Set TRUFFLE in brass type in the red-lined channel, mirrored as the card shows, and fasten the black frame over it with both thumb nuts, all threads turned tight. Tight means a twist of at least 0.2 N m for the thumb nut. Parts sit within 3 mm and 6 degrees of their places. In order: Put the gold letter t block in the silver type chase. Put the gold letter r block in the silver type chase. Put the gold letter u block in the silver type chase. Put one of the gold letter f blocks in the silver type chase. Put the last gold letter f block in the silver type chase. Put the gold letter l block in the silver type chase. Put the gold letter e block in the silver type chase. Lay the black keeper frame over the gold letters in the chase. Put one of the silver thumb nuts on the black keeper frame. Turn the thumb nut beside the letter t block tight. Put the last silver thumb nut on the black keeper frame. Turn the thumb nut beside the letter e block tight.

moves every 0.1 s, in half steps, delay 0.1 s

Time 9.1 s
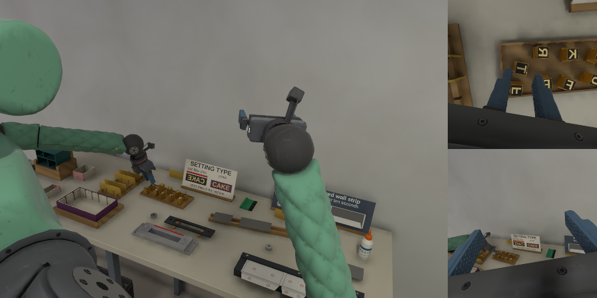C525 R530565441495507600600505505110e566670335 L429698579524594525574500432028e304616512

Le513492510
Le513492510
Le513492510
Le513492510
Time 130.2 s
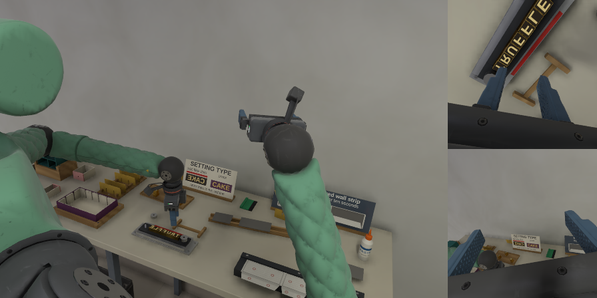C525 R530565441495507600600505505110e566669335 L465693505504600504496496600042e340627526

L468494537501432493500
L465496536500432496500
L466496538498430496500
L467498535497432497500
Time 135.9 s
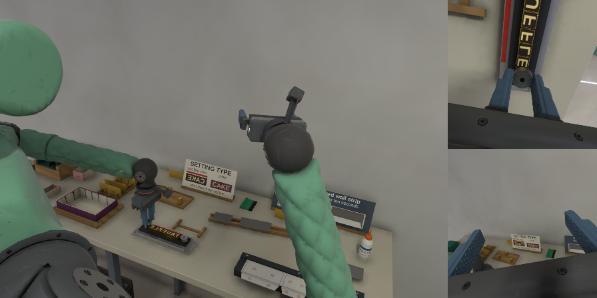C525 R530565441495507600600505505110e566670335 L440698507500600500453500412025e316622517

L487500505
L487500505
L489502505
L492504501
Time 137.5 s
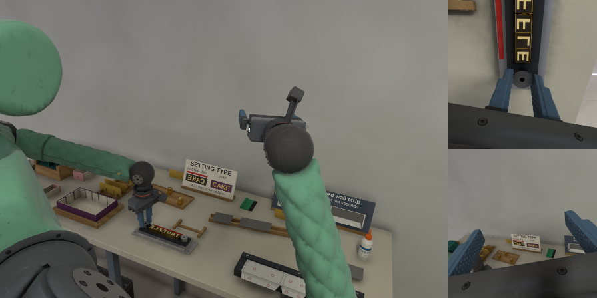C525 R530565441495507600600505505110e566670335 L437702509500600500433500425025e313621516

L499498498501612502500e512496508
L499498498500612500500
L499498498500610500500
L499498498502610499500
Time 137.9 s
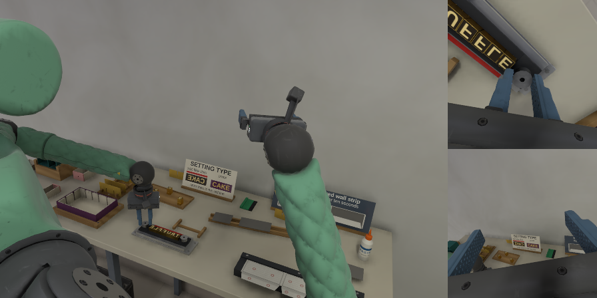C525 R530565441495507600600505505110e566670335 L437702509500600499400500500025e314619517

L499498498502608499500
L499496498500612500500
L499498498500612500500e511496506
L501498497500610500500
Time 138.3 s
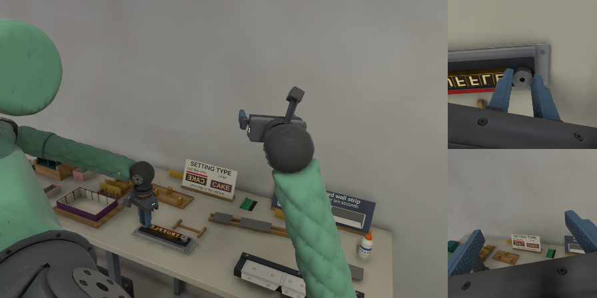C525 R530565441495507600600505505110e566670335 L436703509500600500432500574025e314618518

L501498497500610500500
L501498497500612500500
L501496497499610498500
L501496497499610498500
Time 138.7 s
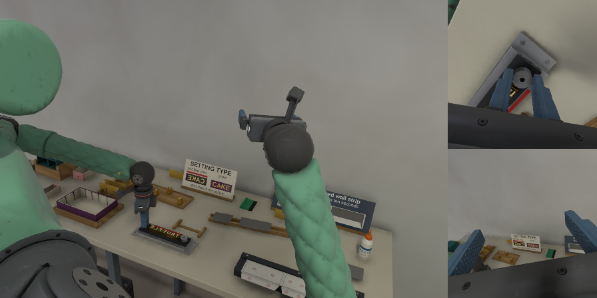C525 R530565441495507600600505505110e566670335 L436703509499600500509500600025e315616518

L501496497500612500500e509496507
L501498497500610500500
L501498497500612500500
L501498497500612500500
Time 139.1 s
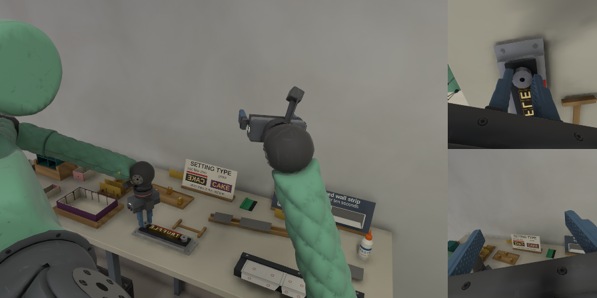C525 R530565441495507600600505505110e566670335 L436703509500600500580500560025e315615519

L501496497500610500500
L501496497500612500500
L501496497500610500500e509494507
L501496497500612500500
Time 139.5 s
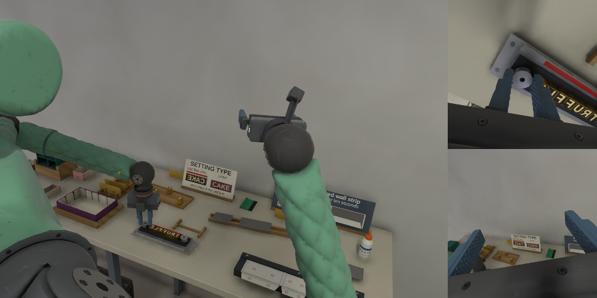C525 R530565441495507600600505505110e566670335 L437703509500600500598500481025e315614519

L501498497500610500500
L501498497500612500500
L501498497500612500500
L501498497500612500500
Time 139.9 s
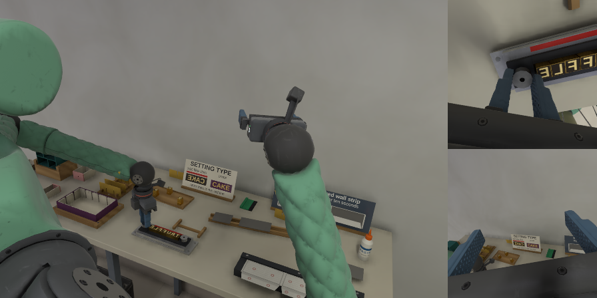C525 R530565441495507600600505505110e566670335 L437703509500600500552500415025e316613520

L501498497500578500500
L501496497500534500500
hold
hold
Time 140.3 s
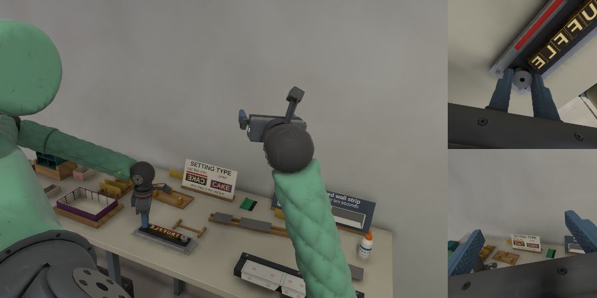C525 R530565441495507600600505505110e566670335 L437703509499600500509500400025e316612520

L501498497499500498510
L501498497499500498506
hold
hold
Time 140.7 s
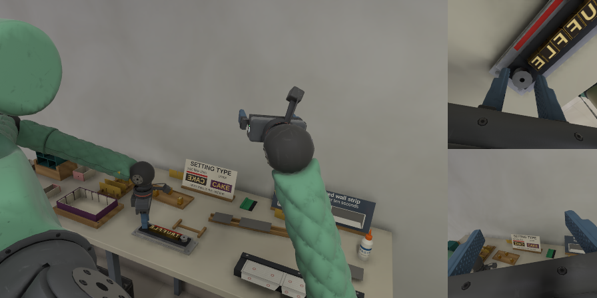C525 R530565441495507600600505505110e566670335 L437703509500600500508500400034e316612520

L499496498500486500500
L497494497501444502500e509498505
L497494497501406502500
L499494498502392499500
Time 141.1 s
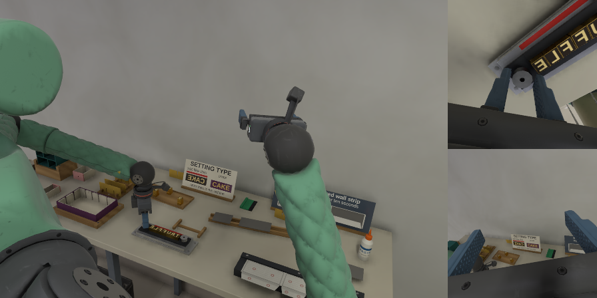C525 R530565441495507600600505505110e566670335 L437702509500600500536500407031e316612520

L501496497502392499500
L501496497500390500500
L501498497500390500500
L499498498500390500500
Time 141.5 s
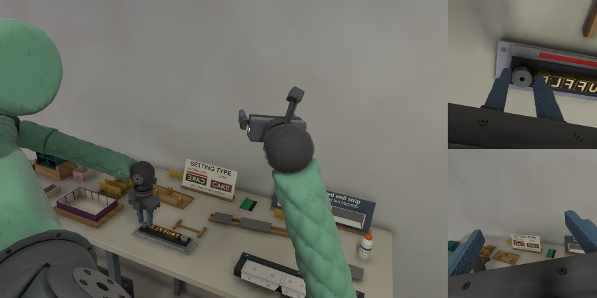C525 R530565441495507600600505505110e566670335 L437702510500600500593500463031e316613520

L498496496500390500500
L498496496502390499500
L501496497502392499500e508506503
L499496498500392500500
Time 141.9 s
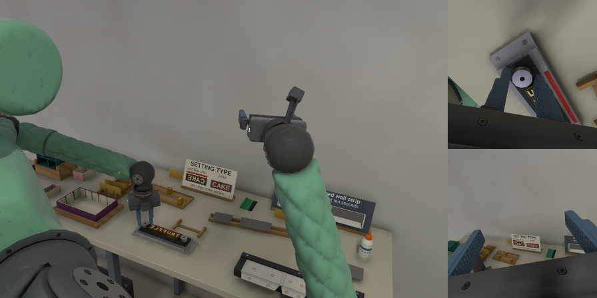C525 R530565441495507600600505505110e566670335 L437702509500600500590500544031e315615519

L499496498500388500500
L499498498500388500500
L500498496500388500500
L501496497502388499500
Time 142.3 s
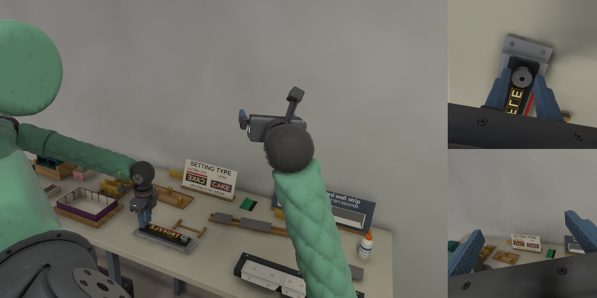C525 R530565441495507600600505505110e566670335 L437702510500600499528501596031e315615519

L499498498502388499500
L499496498500388500500e507506501
L498496496500390500500
L501496497500392500500
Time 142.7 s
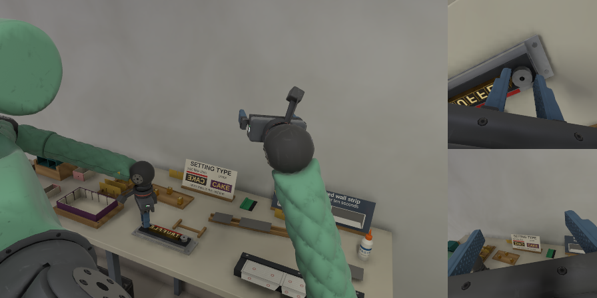C525 R530564441495507600600505505110e566670335 L437702510500600500447500585031e314617518

L500498496500390500500
L499498498500390500500
L499498498500390500500
L499496498500390500500e507510501
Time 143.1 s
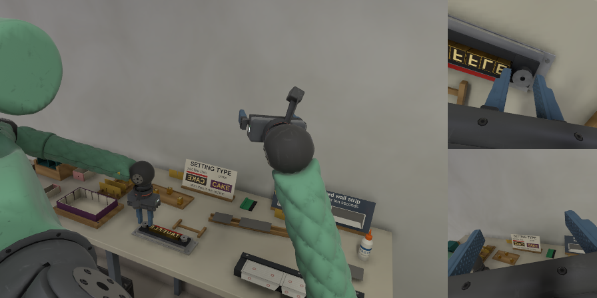C525 R530565441495507600600505505110e566670335 L437702510500600499402500518031e314618517

L501496497501392502500
L501496497501388502500
L498498496500390500500
L498498496502394499500
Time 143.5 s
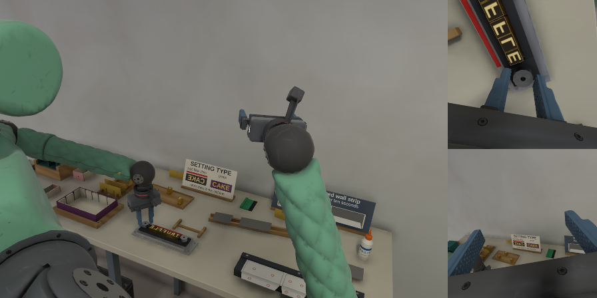C525 R530565441495507600600505505110e566670335 L437702510500600500420499439031e314620517

L498496496500420500500e507506501
L501496497500450500468
L502496499500476500500
hold
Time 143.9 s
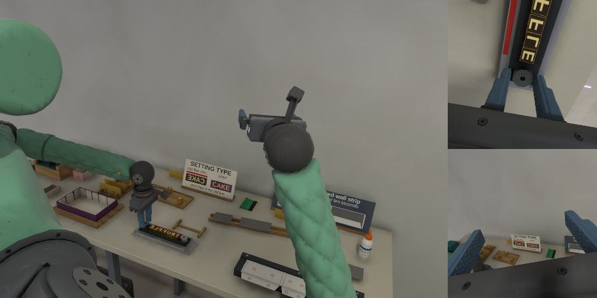C525 R530565441495507600600505505110e566670335 L437702509500600500461500408028e313620516

hold
L499496498500506500500
L499496498500542500500
L499496498502584499500
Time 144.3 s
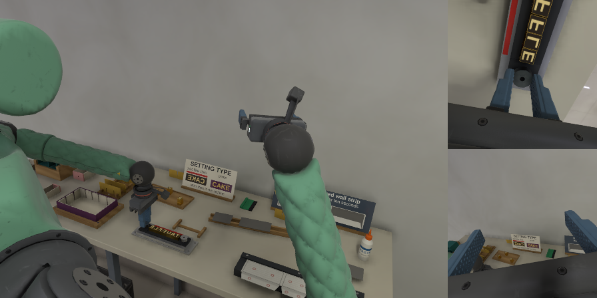C525 R530565441495507600600505505110e566670335 L437702509500600499457499410024e313620516

L499496498502604499500
L499496498500610500500
L499496498500610500500
L501496497502610499500e511498506
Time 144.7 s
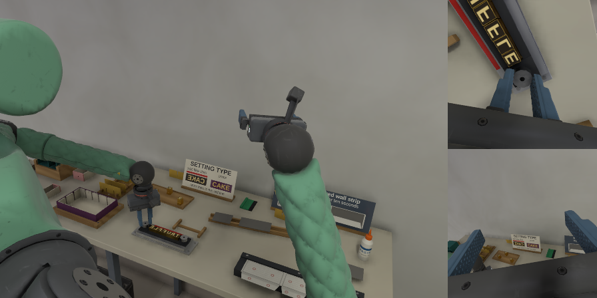C525 R530565441495507600600505505110e566670335 L437702509500600499406500466024e314620517

L501496497502610499500
L501496497500608500500
L499496498500610500500
L499496498500608500500
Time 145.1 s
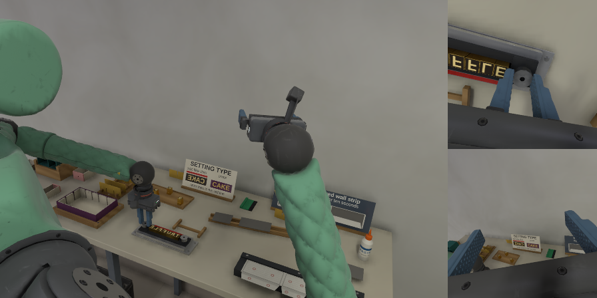C525 R530565441495507600600505505110e566670335 L436702509500600500412500547024e314618517

L501496497500610500500e509494507
L501496497500612500500
L501496497500608500500
L501496497499610498500
